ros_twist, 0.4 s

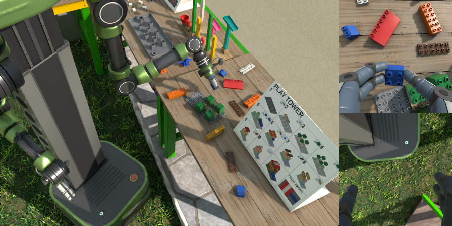R 72 -222 645, 0 0 -100, 100 0 0, 126, tips 0 -75 146, 12 74 147, -12 74 147. L 376 553 840, 29 33 -90, 79 -61 3, 24, tips 0 20 144, 12 -22 146, -12 -22 146. Base. Camera 823 -417 1942, -37 50 -79, 80 60 0

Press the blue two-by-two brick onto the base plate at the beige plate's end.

right_twist: {linear: {x: 0.000, y: 0.000, z: 0.000}, angular: {x: 0.00, y: 0.00, z: 0.00}}
right_gripper: {position: 0.126}
right_thumb: {thumb_x: 0.000, thumb_y: 0.000, thumb_z: 0.000}
right_index: {index_x: 0.000, index_y: 0.000, index_z: 0.000}
right_middle: {middle_x: 0.000, middle_y: 0.000, middle_z: 0.000}
left_twist: {linear: {x: -0.011, y: -0.027, z: 0.015}, angular: {x: 0.89, y: 0.27, z: -1.22}}
left_gripper: {position: 0.010}
left_thumb: {thumb_x: 0.000, thumb_y: 0.000, thumb_z: 0.000}
left_index: {index_x: 0.000, index_y: 0.000, index_z: 0.000}
left_middle: {middle_x: 0.000, middle_y: 0.000, middle_z: 0.000}
cmd_vel: {linear: {x: 0.000, y: 0.000}, angular: {z: 0.000}}
